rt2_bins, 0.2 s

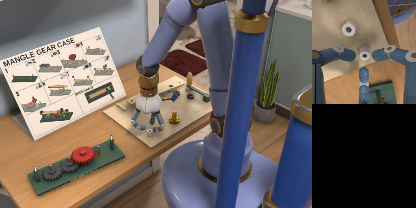R 372 29 41, -1 0 -100, -55 84 1, 32, tips 0 -24 132, 21 12 133, -21 12 132. Base. Camera -393 658 843, 62 -53 -58, -66 -75 -1

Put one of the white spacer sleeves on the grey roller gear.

0 128 129 115 128 128 127 220 128 135 128 121 125 128 134 125 128 128 128 128
